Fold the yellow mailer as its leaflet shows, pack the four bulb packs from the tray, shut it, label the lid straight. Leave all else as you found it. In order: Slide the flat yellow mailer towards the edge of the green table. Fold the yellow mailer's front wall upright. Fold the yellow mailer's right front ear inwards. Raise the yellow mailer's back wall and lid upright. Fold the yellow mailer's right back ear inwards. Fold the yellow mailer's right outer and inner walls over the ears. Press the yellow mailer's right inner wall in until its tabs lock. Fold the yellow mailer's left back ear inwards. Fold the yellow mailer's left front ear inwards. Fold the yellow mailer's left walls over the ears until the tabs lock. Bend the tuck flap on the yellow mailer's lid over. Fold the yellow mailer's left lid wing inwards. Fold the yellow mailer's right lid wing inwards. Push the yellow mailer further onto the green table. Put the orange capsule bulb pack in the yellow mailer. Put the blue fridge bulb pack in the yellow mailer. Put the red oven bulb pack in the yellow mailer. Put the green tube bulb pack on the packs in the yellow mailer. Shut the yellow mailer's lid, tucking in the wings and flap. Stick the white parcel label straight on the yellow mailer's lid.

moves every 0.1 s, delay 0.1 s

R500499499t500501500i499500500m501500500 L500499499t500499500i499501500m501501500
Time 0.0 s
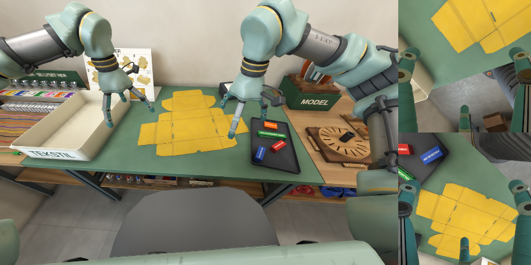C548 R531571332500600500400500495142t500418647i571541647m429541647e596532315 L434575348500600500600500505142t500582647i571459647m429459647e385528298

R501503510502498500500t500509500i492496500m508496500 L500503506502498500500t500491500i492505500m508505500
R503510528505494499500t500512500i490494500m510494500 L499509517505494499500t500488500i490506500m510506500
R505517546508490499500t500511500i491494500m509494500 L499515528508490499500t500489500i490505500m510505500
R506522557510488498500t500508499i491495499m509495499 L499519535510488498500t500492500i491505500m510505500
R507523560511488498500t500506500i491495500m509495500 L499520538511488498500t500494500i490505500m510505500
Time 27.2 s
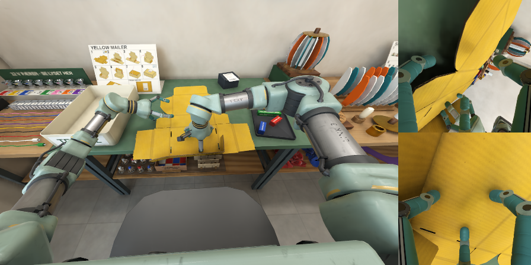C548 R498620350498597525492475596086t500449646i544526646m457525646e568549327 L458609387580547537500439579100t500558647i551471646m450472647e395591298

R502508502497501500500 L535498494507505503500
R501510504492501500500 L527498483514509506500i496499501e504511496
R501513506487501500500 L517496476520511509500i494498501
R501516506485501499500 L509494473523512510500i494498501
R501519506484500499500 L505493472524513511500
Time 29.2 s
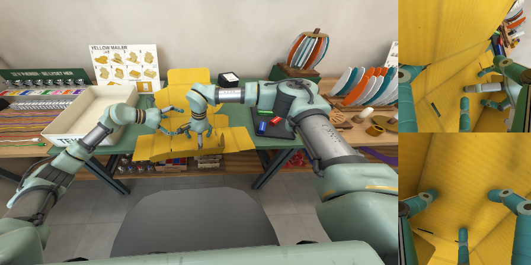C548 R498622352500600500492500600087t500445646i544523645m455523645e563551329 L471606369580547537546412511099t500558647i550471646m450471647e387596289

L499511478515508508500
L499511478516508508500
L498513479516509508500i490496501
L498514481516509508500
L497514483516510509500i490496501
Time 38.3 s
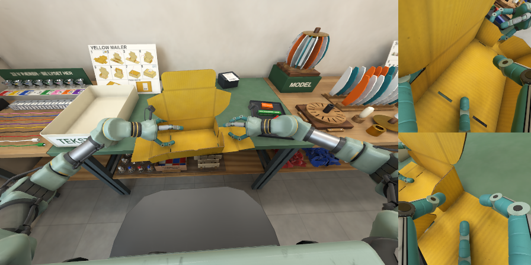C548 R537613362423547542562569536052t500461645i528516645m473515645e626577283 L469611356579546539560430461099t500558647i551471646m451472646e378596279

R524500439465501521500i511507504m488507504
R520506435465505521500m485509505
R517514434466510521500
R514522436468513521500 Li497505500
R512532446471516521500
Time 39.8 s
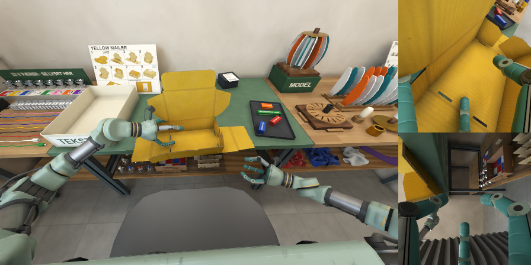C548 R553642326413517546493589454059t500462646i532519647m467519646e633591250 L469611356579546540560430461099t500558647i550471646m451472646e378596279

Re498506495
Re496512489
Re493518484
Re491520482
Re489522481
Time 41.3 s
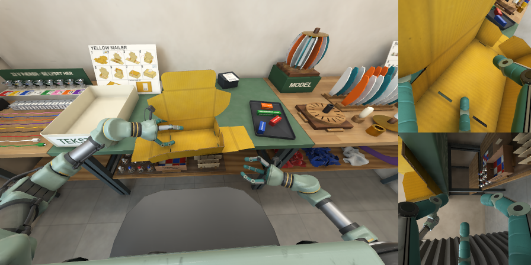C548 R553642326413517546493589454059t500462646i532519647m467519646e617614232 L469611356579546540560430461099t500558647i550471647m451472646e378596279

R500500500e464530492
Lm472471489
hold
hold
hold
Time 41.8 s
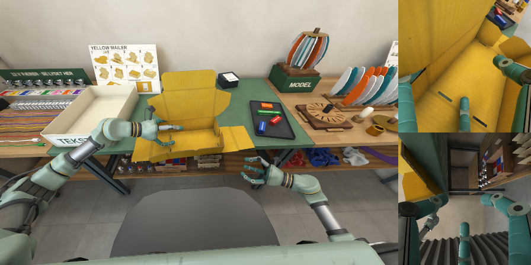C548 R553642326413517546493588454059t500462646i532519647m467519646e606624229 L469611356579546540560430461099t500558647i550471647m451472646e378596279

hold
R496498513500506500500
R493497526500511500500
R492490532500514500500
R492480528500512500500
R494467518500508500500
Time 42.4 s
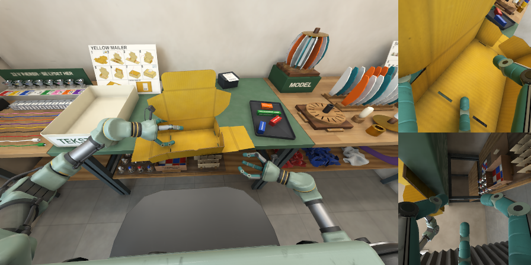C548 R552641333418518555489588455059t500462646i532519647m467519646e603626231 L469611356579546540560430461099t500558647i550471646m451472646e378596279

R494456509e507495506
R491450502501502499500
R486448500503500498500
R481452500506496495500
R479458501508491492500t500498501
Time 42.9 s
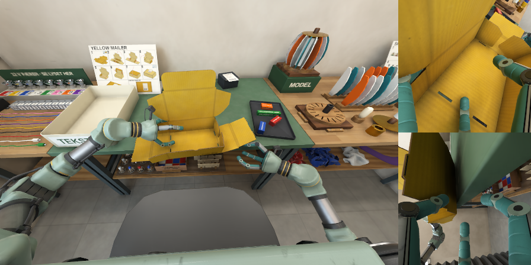C548 R548625337421518559487589456058t500463646i532519647m467519646e605625233 L469611356579546540560430461099t500558647i550471646m451472646e378596279

R476465501510485489500
R472470501510480487500t500497501
R467473500508477487500
R462475499504477486500 Lm472472489
R458479495498480484500
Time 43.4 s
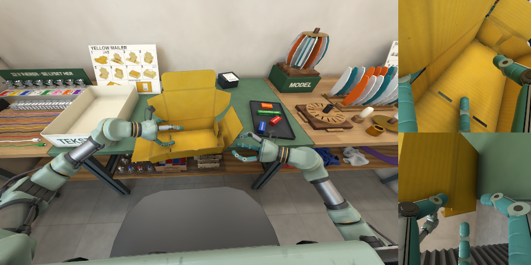C548 R538612337413524543509594467060t500462647i532519647m467519646e612619246 L469611356579546540560430461099t500558647i550471646m451472646e378596279

R457483492494485481500e505475562
R463487495494491477500t500499500e501473562
R470490501496495474500e496471564
R477492509498498471500
R482494515500499470500 Li498504501
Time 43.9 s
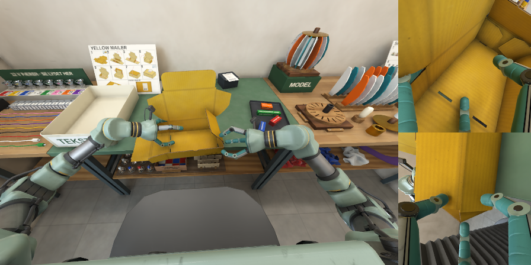C548 R524607335417549526540585466059t500462646i532519647m467519646e615609269 L469611356579547539560430461099t500558647i550471646m451472646e378596279

R485495516499500469500
R486497514498500469500
R485498512496501469500
R486500509493502469500m503497500
R488502506491504470500t500501500
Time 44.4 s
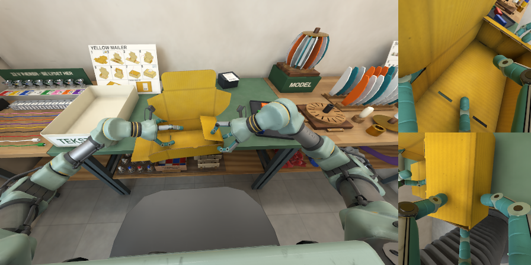C548 R519606340443579524570562464062t500461647i532519647m466521647e609593295 L469611356579546539560430461099t500558647i551471647m451472646e378596279

R490504504489506471500
R491506503487508472500 Lm473472490
R492509503486509473500m502497500
R492513502485509474500
R493515502486509476500e457468529 Li498504500
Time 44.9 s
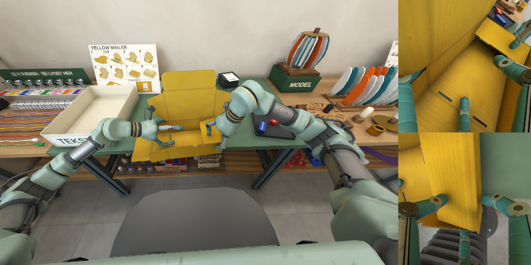C548 R517609341478597513583526451060t500462646i532519647m466519647e595576314 L469611356579546539560430461099t500558647i551471647m451472646e379596279

R495513501489506482500e468476520
R498508501494504489500 Li497504500
Rm503497499
R500502500
Rm504498499
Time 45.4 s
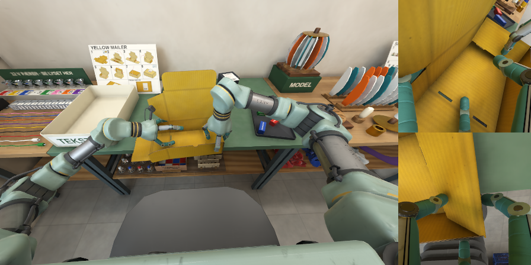C548 R517612341498600503582504443060t500462646i532519647m466519647e584567321 L469611356579546539560430461099t500558647i550471647m451472646e379596279

hold
R500503499i496497500m501500500
R501506498
R502510497i496497500
R503512495t500504500i495497499m506497499
R503513494t500506499i494497498m508495498
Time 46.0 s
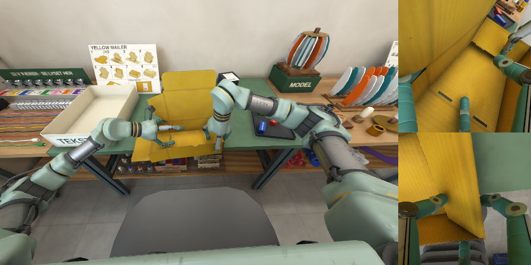C548 R517614341498600503582504443058t500462647i529517647m466519647e584568321 L469611355579546539560430461099t500558647i550471647m451472646e379596279

R504512494t500507498i494497498m508495498
R504512494t500508498i494496498m507496498 Li498503499m472471489
R505511495499499501500t500508499i493496498m506496499
R505511495499498501500t500507499i493495498m506496499
R505511495499497501500t500507499i492495498m507496499 Li498503500
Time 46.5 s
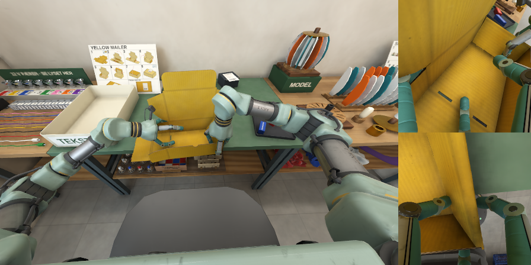C548 R519618339498600503582503443043t500469645i524513645m473515645e586571320 L469611355579546539560430461099t500558647i550471646m451472646e379596279

R505510495t500508498i491495498m509495498
R504507495500497500500t500509498i491495498m510495498
R504505496500497500500t500509498i491495497m510495497 Li498503501
R504504496t500510497i490494496m510495496
R504504496499498500500t500511496i489494495m511496496
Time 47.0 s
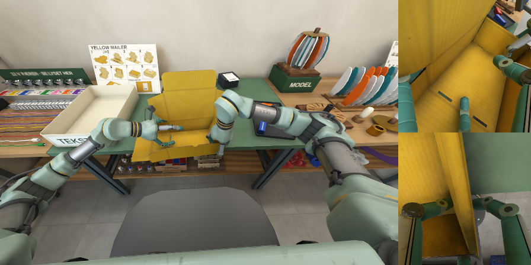C548 R520620338497600503584504446033t500473645i519510644m478510644e589572318 L469611355579546539560430461099t500558647i550471646m451472646e379596279

R505504495499498500500t500513496i488494495m512496496
R505503495499498500500t500514495i488494495
R506501495499498500500i487493494m513496495
R505500495499498500500t500515494i486493494m513496495
R505498495499498500500
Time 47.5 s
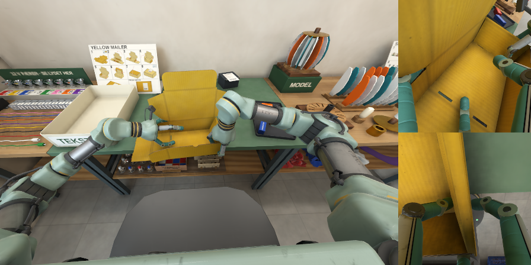C548 R521620337497600504586504449030t500473645i518508644m480509644e590572318 L470611355580546539560430461099t500558647i550471647m451472646e379596279

R505497495499498500500t500517493i486493493m514495494
R505495496499498500500t500518492i485492492m516495493
R505495497499498500500t500519491i485491491m517494492
Rt500520491i485491491m518494492
Rt500521490i484490490m519494491 Li498501500
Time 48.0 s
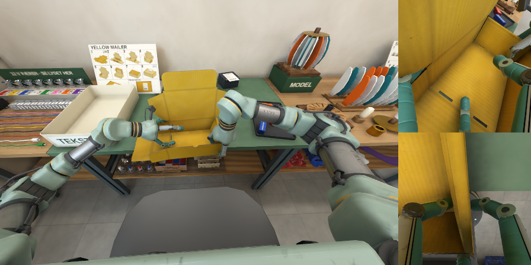C548 R522619336497600503587504451029t500473645i516507644m480508644e591571317 L470611355580546539560430461098t500558647i550472647m450473646e379596279

hold
Rt500522490i482489489m520493490
Rt500523489i481489488m521493489 Lm473469489
Rt500524489i481488487
Ri480488487m523492488
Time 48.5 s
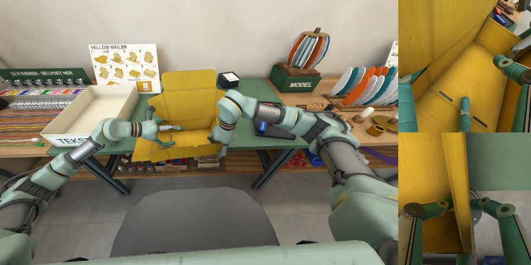C548 R522619336497600503587504452026t500475645i516507644m480507644e591571317 L470611355580546539560430461099t500558647i550471647m450472647e379596279

hold
Rt500520490i479488486m524493487 Li499501500m473469488
hold
R502498499
R501497499500500500500
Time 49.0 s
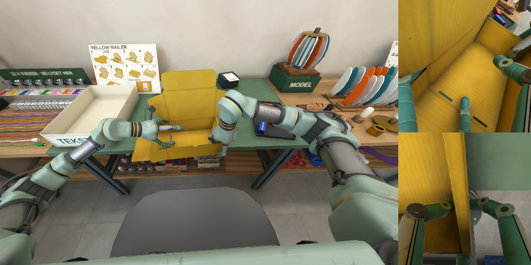C548 R522619336497600503587504451023t500479644i516506644m480506644e591571318 L470611355580546539560430461099t500558647i550471647m450472647e379596279

R500497500 Lm473468488
R499496500 Li500502500
R499496500501499500500t500516491i479489486m525495487
hold
hold
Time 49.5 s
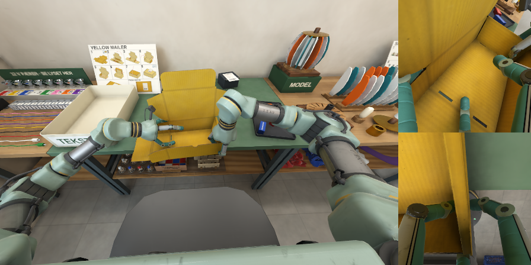C548 R522619336498600503587503451021t500481643i516506644m481507644e590571318 L469611355580546539560430461099t500558647i550470646m450472647e379596279

Li499503500
Rt500514493i478489486
R500497500500500501500m525496487 Li499504500
Ri477490485 Lm473467488
Rm526496486
hold
Li500504501m473467487
R500497500
R500497500500500500500t500513493
R500496500i476490484 Lm473466487
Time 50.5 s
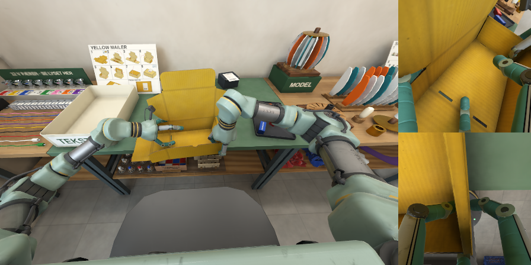C548 R522619336498600503587504451020t500482642i516506644m482508644e590570318 L469611355580546539560430461099t500558647i551471647m451472647e379596279

hold
R500496500501499500500m526495486 Li499504500
Rm525495486
hold
Li499504500
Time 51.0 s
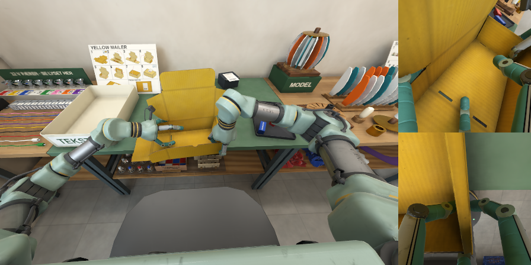C548 R522618336499600504588503452020t500482642i514507644m483508644e590570318 L469611355580546539560429462099t500558647i551471647m451472647e379596278

hold
Lm472466486
hold
Rt500512494
Li498504500m472465486
hold
R500496500501500500500i478488484
hold
Li499504501
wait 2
R500497500500499505500
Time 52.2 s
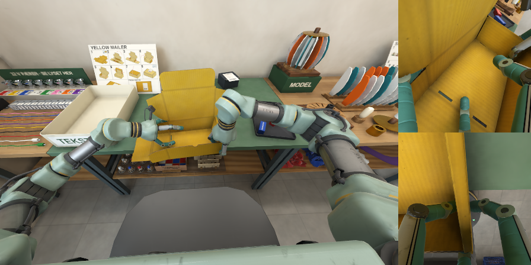C548 R522618336500600505587503452019t500482643i514508643m484509643e590569319 L469611355580546539559429462099t500558647i551471647m451472647e379596278

R501497500499500509500
R502498500499500513500 Li498505500m472465485
R502498500498500515500
R502499500499500515500
R502499501499500515500 Li498505501
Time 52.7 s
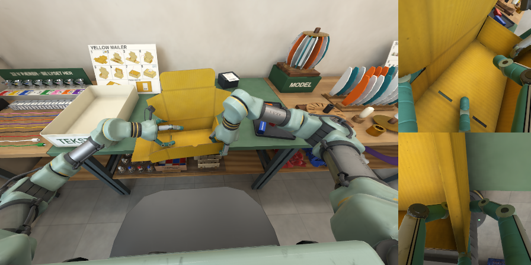C548 R522618336487599503586513451018t500482643i514507643m485509643e594573315 L469611355580546539560429462099t500558647i550471646m451472646e379596278

R501499500499500511500m522494487
hold
R499497500i479489485
Ri480487486m519493488 Li497505500
Lm472466486
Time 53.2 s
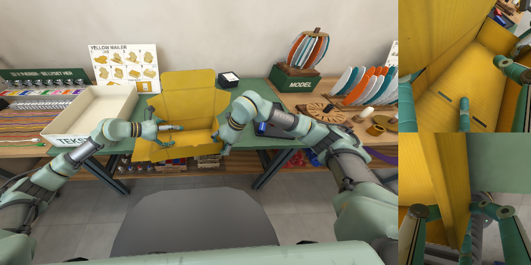C548 R522619336477597502584521451016t500483643i512509642m488510642e599578311 L469611355580546540560429462100t500558647i551471647m451471646e378596278

Rt500512493m517492489
Ri482486486
hold
R499498500500502501500i482485487
R499498500500507501500m516492489 Lm472466487
R498498500500511501500m516491489
R498497500500514501500e496508499
R498497501500516500500i482485487 Lm473467487
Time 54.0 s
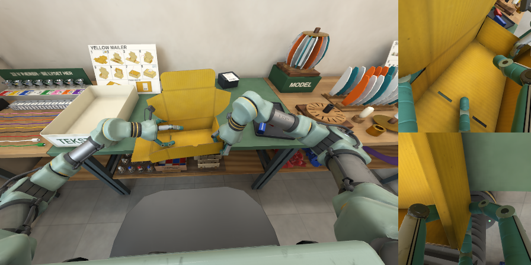C548 R522619336476597504581522445016t500483643i512509642m489511642e599579310 L469611355580546540560429462099t500558647i550471646m451471646e378596279

R498497501501516500500m514490490
R498497501501514500500
Rm512489491
R498497501500505501500
Rt501512493i481488486m511488491 Li498506501
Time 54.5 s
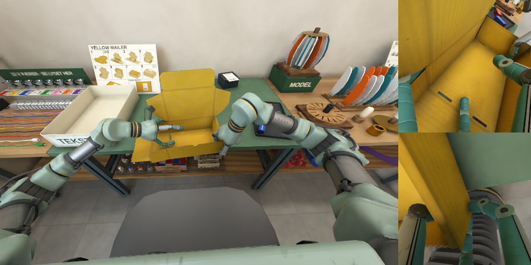C548 R522619337478597508570522432014t500483642i513506642m491511642e598581310 L469611355580546540560429462099t500558647i550471646m451471646e378596278

Rt501512493m510487491
Rt501512494
Rt501512494i481489487
Rt501512494m509486492
Rt501511493m509485491
Rt501510494i480490486
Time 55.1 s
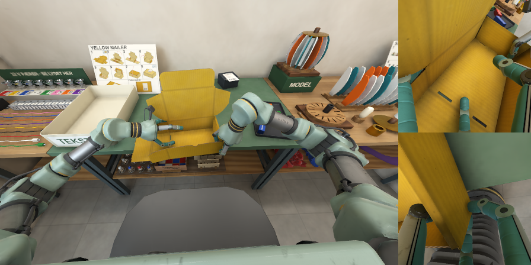C548 R522619337478597508569522431013t500485642i513506642m490511642e598581310 L469611355580546540560429462099t500558647i551470647m451471646e378596278

Rt501510494m509485491 Lm473468488
R497498501499500496500t501511494
R496499501497500491500t501511494m509484491 Li497507500
R495500502496500486500t501511494
R494500502495500484500t501510494i481491487m509484491
R494500502495500484500t501510494
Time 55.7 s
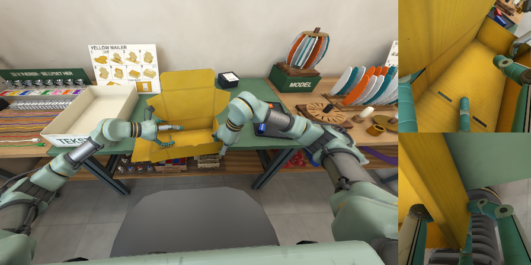C548 R522619337484599505571515431012t500485641i512505642m490510642e595579313 L469611355579546540560430462099t500558647i550471647m451471646e378596278

R495500501495500484500t501509495i480491487m508484491
R495499501t501509495i480491486m508483491
Rt501508496
R497498501500501497500t502508496i479491486
Rt502508496m508483491
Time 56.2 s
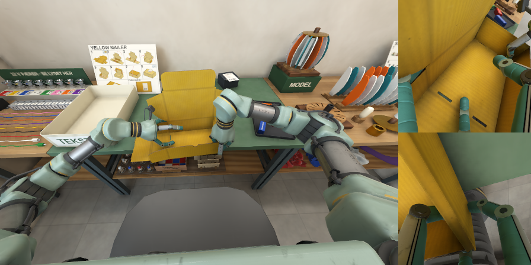C548 R522620337502600499572498431011t500487640i512506642m489510642e587572319 L469611355579546540560430462099t500558647i550471646m451471646e378596279

Rt502508496 Lm473469488
Rt502508496i479492485 Li497506501
R497499500t501504498i489496493m506493496
R497500500t500500499i500499500m501500500
R497502500t500498500i501501500m499500500 Lm474469489
R498504500t500497501i502501500m497500500
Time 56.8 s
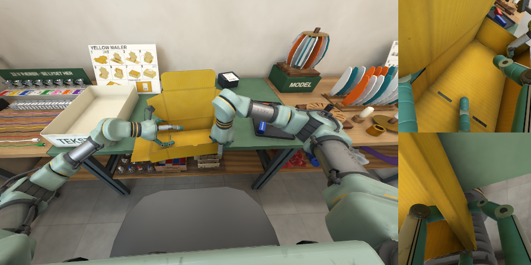C548 R521620337503600500572498430013t500487640i513506643m490511642e586571320 L469611356579546540560430462099t500558647i550471647m451471646e378596279

R499497500t500496501i502501499m496500500 Lm474470489
R500484500t500489503i510505501m489503502
R500469500t500485504i516509502m482506503
R500459501t500486504i514509503m484506503
R500454504t500490503m490504502 Li497505500
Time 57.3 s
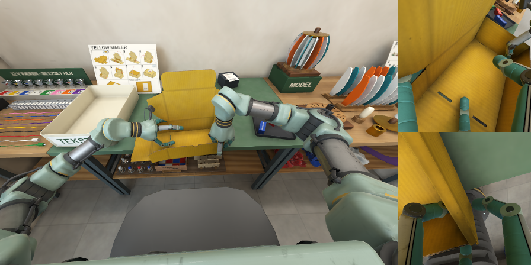C548 R521617337503600500571498430034t500475643i522512644m479514644e586569320 L469611355579546540560430462099t500558647i550471647m451471646e379596278

R500452508t500494502
R499459513500491500500m499500501
R496472517499475501500m499500501
R493486520499460501500
R491494522499450502500t500499500
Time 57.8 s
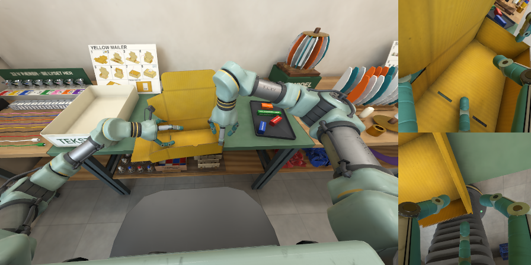C548 R521601340503600500574498433055t500465646i531518646m469518646e585556322 L469611355579546540560430462099t500558647i550471647m451471646e379596279

R490497523500447502500 Lm473470489
R490498523500446502500e489487504
R491502520500454502500 Lm473471489
R494507513500468501500
R497512507500483501500
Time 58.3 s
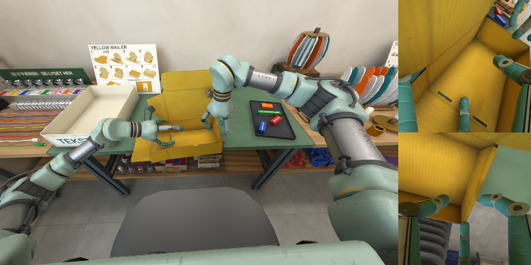C548 R517599349501600500600499498056t500464646i531518646m469518647e581549324 L469611355579546540560430462099t500558647i550471647m451471646e379596278

R500515502 Li497504500
R501517500
R502519500
R502524500i501500501
R502529500500500500500
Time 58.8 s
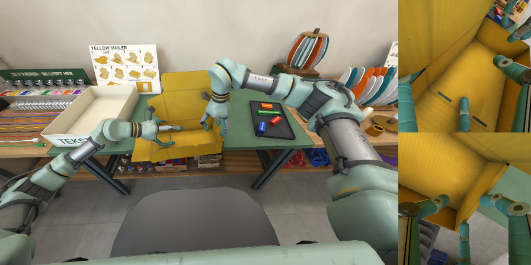C548 R516602352500600501599500513056t500464646i531518645m468518645e581551325 L469611356579546540560430461099t500558647i550470646m451471646e379597279

R502531500m501501503 Lm473472490
Ri501501503 Li498506500
Ri501502504m502502505
Rm502502506
Ri501502505 Lm472473489
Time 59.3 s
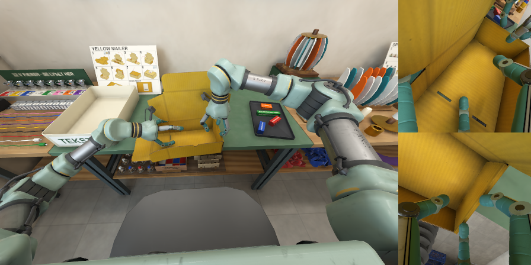C547 R517603353501600502599499513056t500464646i531517644m468517643e580551326 L469611357579546540560430461099t500558647i550471646m452471647e379597281

Ri501503505m502502507 Lm471473489
Ri501503505m502503507
Ri501503505
R502530500i501503505
R502525500m502503506 Lm470473489
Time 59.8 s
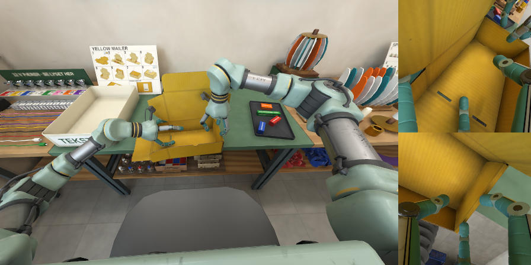C547 R516602353502600502599498513056t500464646i531517646m468517645e580550326 L469611357580546540560430461099t500558647i550471646m452471647e379597281

R501519500
R501512500 Lm470474489
R500507500 Li497506501
R500502500 Lm469473489
R499499500i503502501
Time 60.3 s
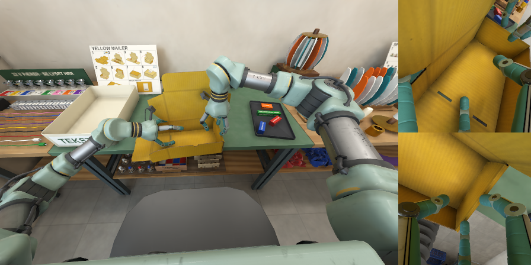C547 R516601352502600500599498513055t500464646i530518649m469518649e580549326 L469611356579546540560430461098t500558647i550472647m451472647e379597280

R499501499i503502500m501502501 Li498504500m470472488
R498504499i503501499m501501500 Li499504500
R499509499i501499498m501501499
R500514499i499498497m501499498 Li499503500m471471488
R501519500i499498498m500498498 Li499503500
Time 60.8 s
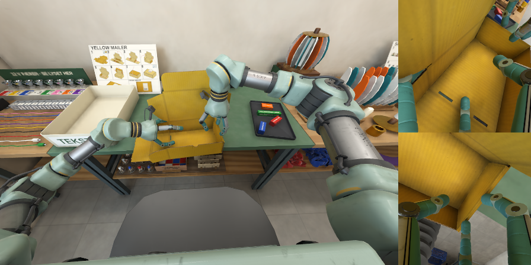C548 R515601351501600500599499513058t500464646i532520649m469521650e579549325 L469611356579546540560430461098t500558647i549472647m450473647e379596279

R501523500
R501528500m500497500 Li499504500
R502531500m501496501e502526499 Lm470471487
R502531500 Li500504500
Rm502496503 Lm469472487
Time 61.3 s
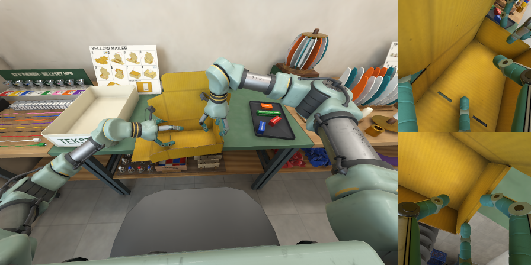C547 R515603352501600501599498513057t500464646i531518645m468521644e579550326 L469611356579546540560430461099t500558647i550471647m451471647e379597280

R501530500i500501503m502496504
R500501502500500500500t500497500i502502504m500497505 L500501502500500500500
Ri502503505m500497506 Li499505500m468472487
Rt500498500i503504504
Ri505503503m500497504 L500503499
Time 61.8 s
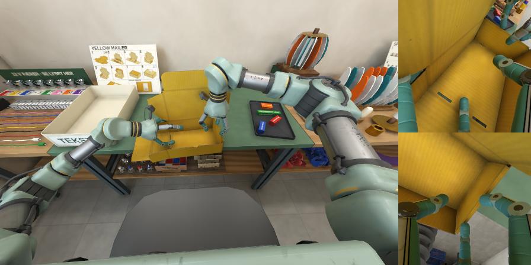C548 R515602352504600501599496514058t500462646i530517646m467520646e578549326 L469610357580545540559429462101t500558647i550470647m449470646e379596280

Ri505503502 Lm473475488
Ri501500501m504495501 Li501506500
R503504499t500509500i493495499m510494498 Li502506500m475476489
R505500499t500512500i492495498 L500507497m475477489
R510500499501501503500t500512500i492495498 L500508497i502507500m476477490
